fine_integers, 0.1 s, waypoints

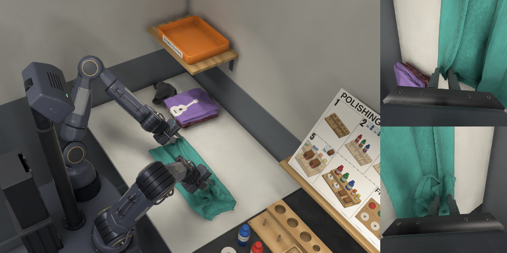R 477 -172 52, 59 0 -81, 81 0 59, 20. L 514 108 40, 59 0 -81, -81 0 -59, 20. Base. Camera -161 -943 1404, 40 57 -72, 83 -55 3
47694,-17178,5172,18576,18627,6030,2015,51370,10823,4030,-18607,18672,-6037,1988,0,0,0

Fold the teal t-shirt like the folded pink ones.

46388,-17165,6545,18573,18612,6053,2015,50036,10801,5340,-18635,18691,-6007,1988,-4,-56,-1
